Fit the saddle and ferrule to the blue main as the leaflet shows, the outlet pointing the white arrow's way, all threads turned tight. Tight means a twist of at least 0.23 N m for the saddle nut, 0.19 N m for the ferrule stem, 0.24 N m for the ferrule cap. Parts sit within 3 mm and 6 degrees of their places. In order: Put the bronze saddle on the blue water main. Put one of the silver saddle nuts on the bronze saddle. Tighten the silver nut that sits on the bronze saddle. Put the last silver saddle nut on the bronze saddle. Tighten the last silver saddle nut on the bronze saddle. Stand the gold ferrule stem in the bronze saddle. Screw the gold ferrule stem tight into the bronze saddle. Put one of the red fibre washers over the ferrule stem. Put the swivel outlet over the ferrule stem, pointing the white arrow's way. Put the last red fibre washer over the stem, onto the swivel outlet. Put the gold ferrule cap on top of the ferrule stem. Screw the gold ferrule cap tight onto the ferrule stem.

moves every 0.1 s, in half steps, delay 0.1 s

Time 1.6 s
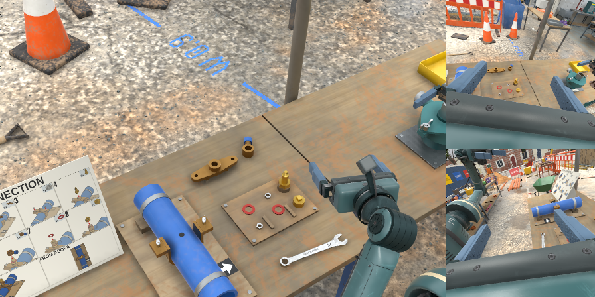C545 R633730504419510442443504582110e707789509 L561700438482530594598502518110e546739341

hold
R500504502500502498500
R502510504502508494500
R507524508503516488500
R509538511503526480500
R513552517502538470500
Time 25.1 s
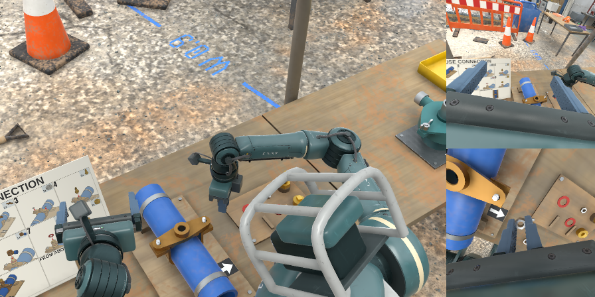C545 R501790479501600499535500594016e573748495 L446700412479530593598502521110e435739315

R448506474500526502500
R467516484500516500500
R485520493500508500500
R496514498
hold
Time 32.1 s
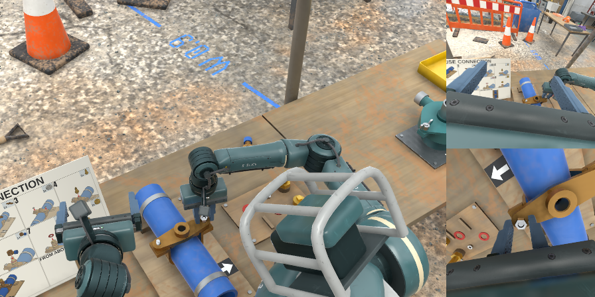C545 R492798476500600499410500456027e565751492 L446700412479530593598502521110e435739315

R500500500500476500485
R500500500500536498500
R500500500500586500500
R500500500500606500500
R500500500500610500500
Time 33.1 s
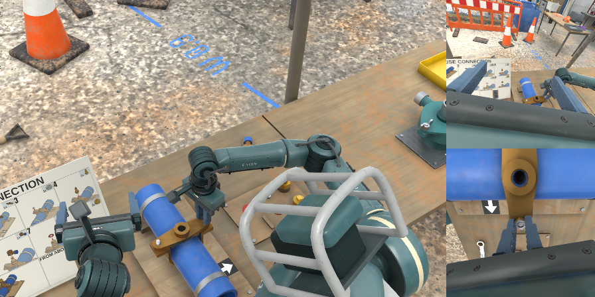C545 R492798475500600499445501584016e565752492 L446700413479530593598502521110e435739315

R502500500500610500500
R502500500500610500500
R502500500500610500500
R502500500500610500500
R502500500500610500500
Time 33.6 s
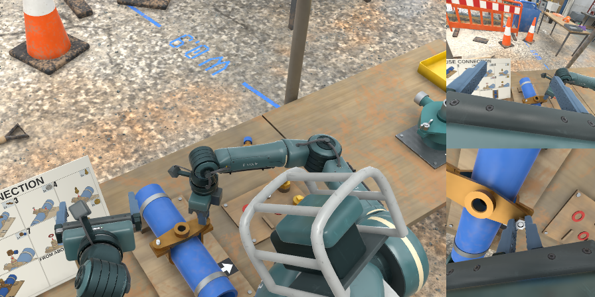C545 R492798476499600499546501589016e566752492 L446700413479530593598502521110e435739315

R502500500500610500500
R502500500500610500500
R502500500500608500500
R500500500500610500500
R500500500500610500500
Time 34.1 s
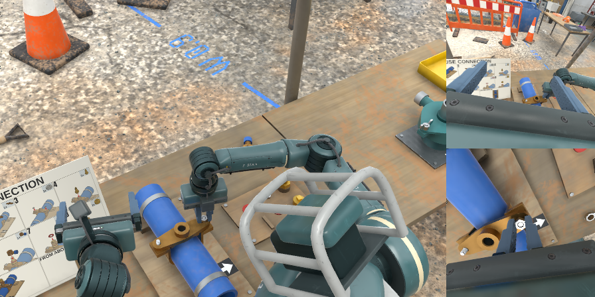C545 R492798476499600500600501505016e566752492 L446700412479530593598502521110e435739315

R500500500500602500500
R500500500500564500500
hold
hold
hold
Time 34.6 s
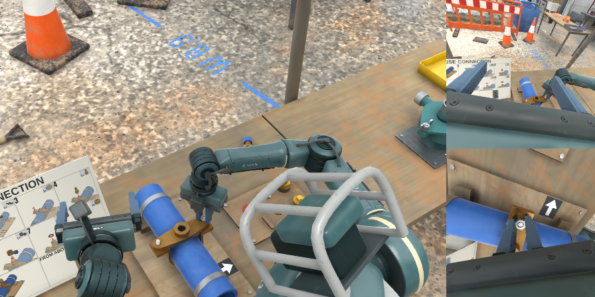C545 R492798476500600500590500457016e565752492 L446700412479530593598502521110e435739315

R500500500500454500511
R500500500500408500500
R500500500500392500500
R500500500500392500500
R500500498500390500500
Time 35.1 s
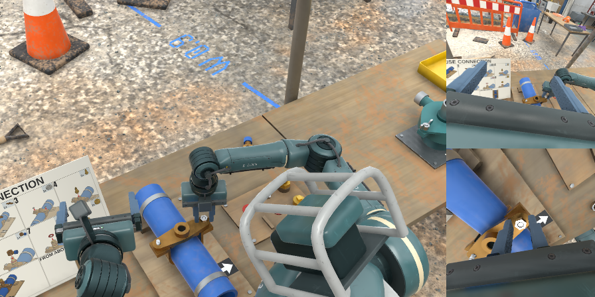C545 R492798476499600499595501530027e565752492 L446700412479530593598502521110e435739315

R500500500500390500500
R500500500500390500500
R500500500500392500500
R500500500500392500500
R500500500500392500500
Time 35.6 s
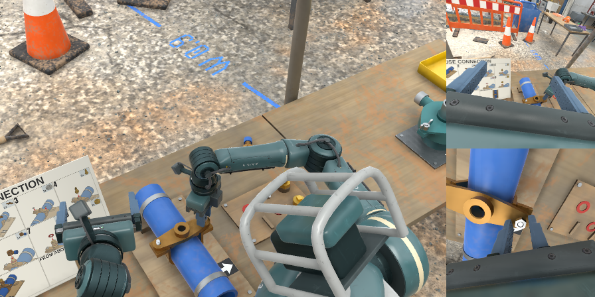C545 R492798476500600499522501597027e565752492 L446700412479530593598502521110e435739315

R500500500500392500500
R500500500500392500500
R500500500500390500500
R502500500500392500500
R502500500500392500500
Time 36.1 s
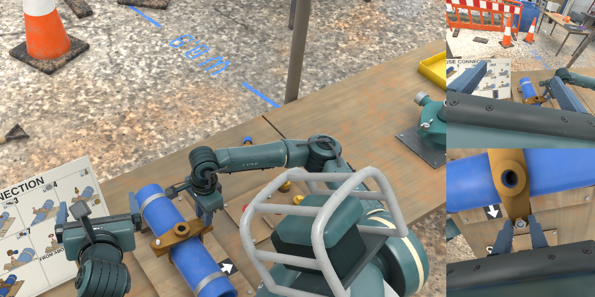C545 R492798475500600499428501569027e565752492 L446700412479530593598502521110e435739315

R500500500500392500500
R500500500500392498500
R500500500500390498500
R500500500500390500500
R500500500500398502500
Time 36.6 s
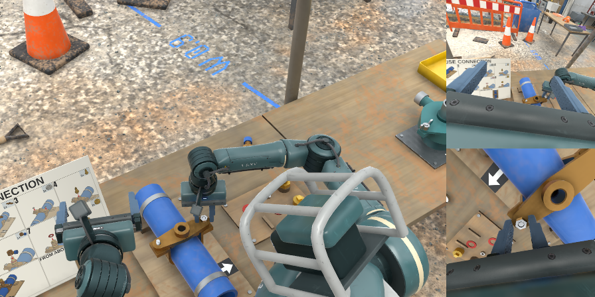C545 R492798475501600499404501473027e565752492 L446700412479530593598502521110e435739315

R500500500500430500500
R500500500500476500485
R500500500500536500500
R500500500500586500500
R500500500500608500500
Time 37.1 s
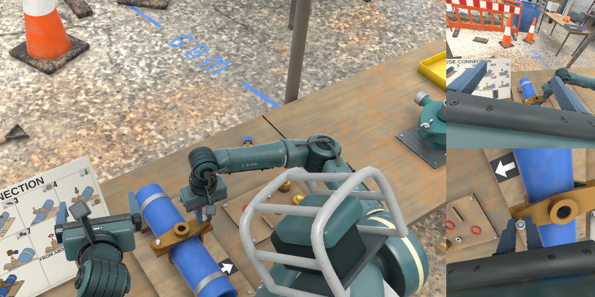C545 R492798475501600499404500474017e565752492 L446700412479530593598502521110e435739315

R500500500500610500500
R500500500500610500494
R502500500500610500500
R502500500500610500500
R502500500500610500500
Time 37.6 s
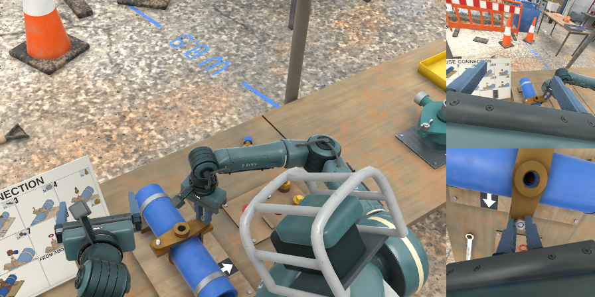C545 R492798475500600499430501571016e565752492 L446700413479530593598502521110e435739315

R502500500500610500500
R502500500500608500500
R502500500500610500500
R502500500500610500500
R502500500500610500500
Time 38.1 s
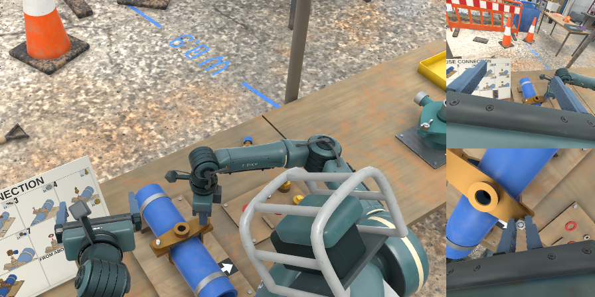C545 R492798476500600499526501597016e565752492 L446700413479530593598502521110e435739315

R502500500500610500500
R502500500500610500500
R502500500500610500500
R502500500500610500500
R502500500500610500500
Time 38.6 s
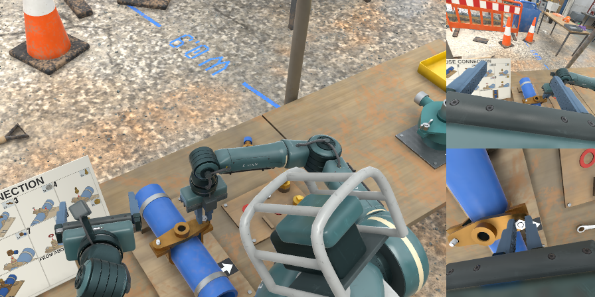C545 R492798476499600499597501526016e566752492 L446700413479530593598502521110e435739315

R502500500500610500500
R500500498500602500500e502492500
R500500498500562500500
R500500500500522500500
hold
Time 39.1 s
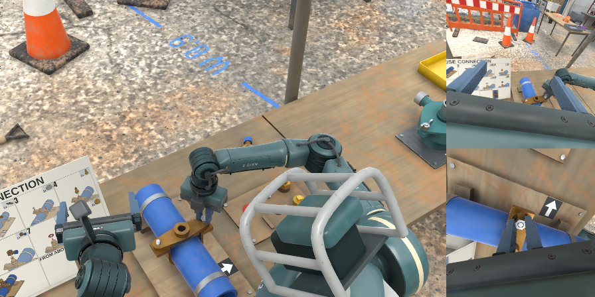C545 R492798476500600500590500457016e565751492 L446700413479530593598502521110e435739315

hold
R500500500500454500511
R500500498500408500500
R500500498500392500500
R500500500500392500500
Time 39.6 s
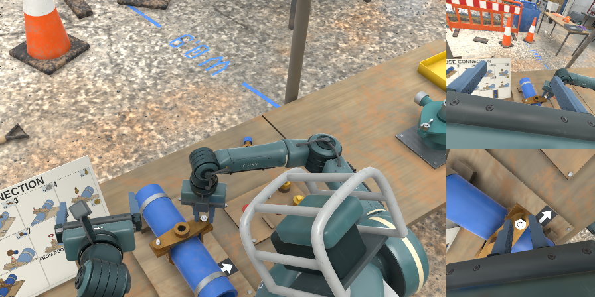C545 R492798475500600500599500510027e566751492 L446700412479530593598502521110e435739315

R500500500500392500500
R500500500500390500500
R500500500500390500500
R500500500500390500500
R500500500500392500500
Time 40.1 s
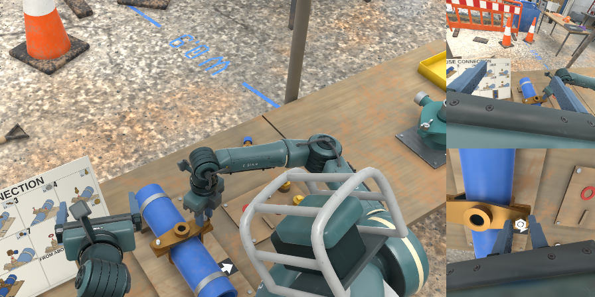C545 R492798475500600499541501591027e566751492 L446700412479530593598502521110e435739315

R500500500500392500500
R500500500500392500500
R500500500500392500500
R500500500500390500500
R500500500500390500500
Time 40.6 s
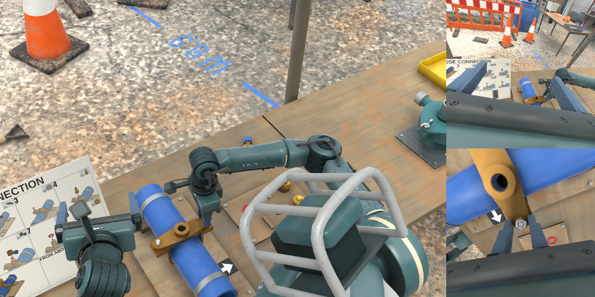C545 R492798475500600499443501582027e565752492 L446700412479530593598502521110e435739315

R500500500500392500500
R500500500500392500500
R500500500500392498500
R500500500500390498500
R500500500500392500500
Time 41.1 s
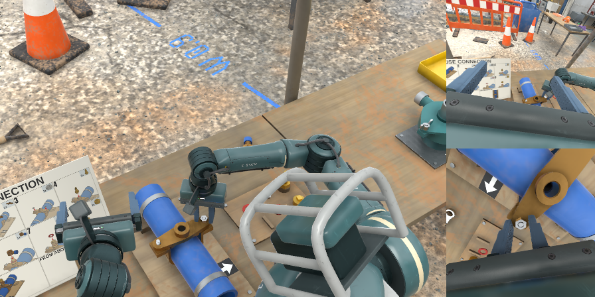C545 R492798475501600499400501493027e565752492 L446700412479530593598502521110e435739315

R500500502500400500500
R500500502500432500500
R500500500500474500485
R500500500500536500500
R502500500500586500500
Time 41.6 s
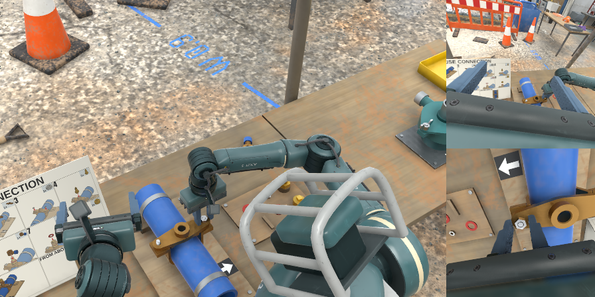C545 R492798476501600499410500456019e565752492 L446700412479530593598502521110e435739315

R502500500500608500500
R502500500500610500500
R502500500500610500500
R500500500500610500494
R500500500500610500500
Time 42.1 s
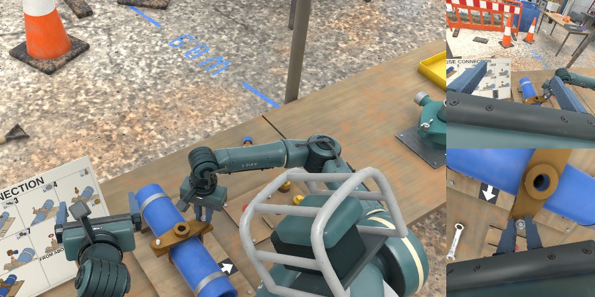C545 R492798476501600499416501554016e565752492 L446700412479530593598502521110e435739315

R500500500500610500500
R500500500500610500500
R500500500500610500500
R500500500500610500500
R500500500500610500500
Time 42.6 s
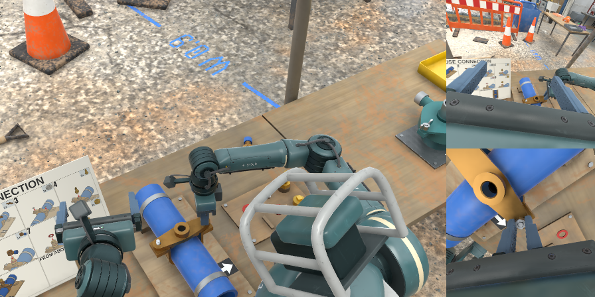C545 R492798475500600498505502600016e565752492 L446700412479530593598502521110e435739315

R500500500500612500500
R500500500500612500500
R500500500500608500500
R500500500500610500500
R500500500500610500500
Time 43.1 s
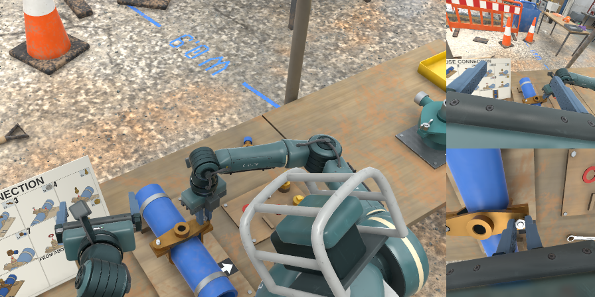C545 R492798475499600499589501545016e566752492 L446700412479530593598502521110e435739315

R500500500500610500500
R500500500500610500500
R500500500500602500500
R500500500500564500500
hold
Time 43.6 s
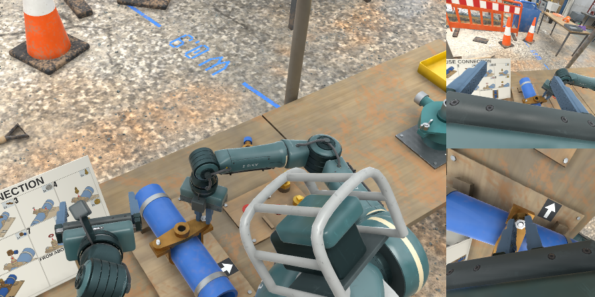C545 R492798475499600500591500459016e565752492 L446700412479530593598502521110e435739315

hold
R500500500500500500500
hold
R500500500500492500511
R500500500500454500500
R500500500500414500500
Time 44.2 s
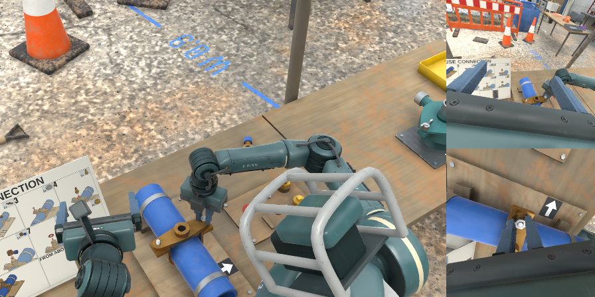C545 R492798475500600500596500472026e565752492 L446700412479530593598502521110e435739315

R500500500500396500500
R500500500500392500500
R500500500500390500500
R500500500500392500500
R500500500500392500500
